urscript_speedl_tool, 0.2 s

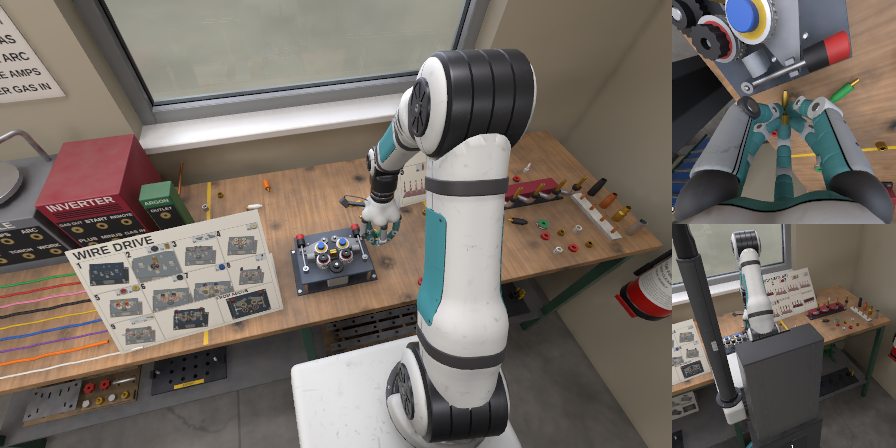R 122 742 509, 3 98 -19, 92 5 39, 9, tips 0 -14 145, 16 -4 145, 9 10 146, -6 8 146, -10 -4 146. Base. Camera 1702, 0 80 60, 100 0 0

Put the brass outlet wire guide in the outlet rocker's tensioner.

speedl(in_tool([0.005, -0.035, -0.031, 0.05, -0.15, -1.22]), a=5)
rq_move(221)
set_thumb([0.000, 0.000, 0.000])
set_index([0.000, 0.000, 0.000])
set_middle([0.000, 0.000, 0.000])
set_ring([0.000, 0.000, 0.000])
set_little([0.000, 0.000, 0.000])
set_base([0.000, 0.000, 0.00])
